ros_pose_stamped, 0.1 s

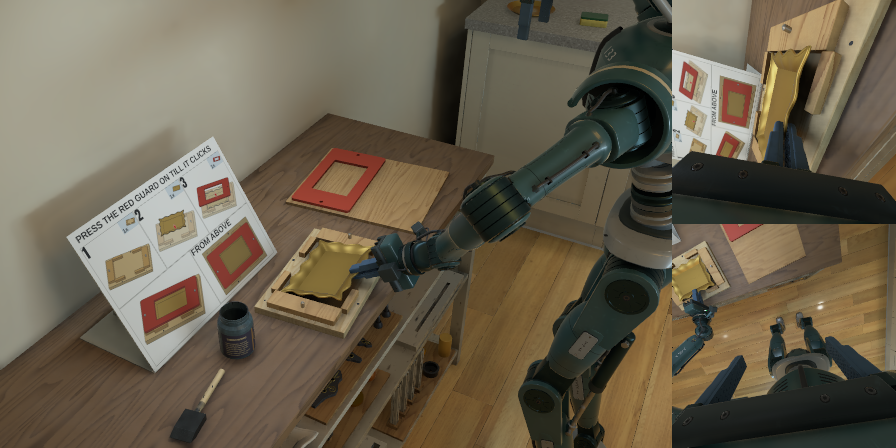R 288 18 500, 0 0 -100, 0 -100 0, 110. L 459 405 50, 85 14 -51, -50 -8 -86, 5. Base. Camera -136 1415 999, 44 -69 -58, -84 -54 0
right_pose: {position: {x: 0.2879, y: 0.0179, z: 0.4997}, orientation: {x: -1.000, y: 0.000, z: 0.000, w: 0.000}}
right_gripper: {position: 0.1100}
left_pose: {position: {x: 0.4589, y: 0.4049, z: 0.0500}, orientation: {x: -0.664, y: 0.562, z: -0.319, w: 0.377}}
left_gripper: {position: 0.0045}
base: {forward: 0.0000, left: 0.0000, turn_left: 0.000}

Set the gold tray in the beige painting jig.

right_pose: {position: {x: 0.2877, y: 0.0177, z: 0.4997}, orientation: {x: -1.000, y: 0.000, z: 0.000, w: 0.000}}
left_pose: {position: {x: 0.4590, y: 0.4048, z: 0.0457}, orientation: {x: -0.664, y: 0.562, z: -0.319, w: 0.377}}
left_gripper: {position: 0.0195}
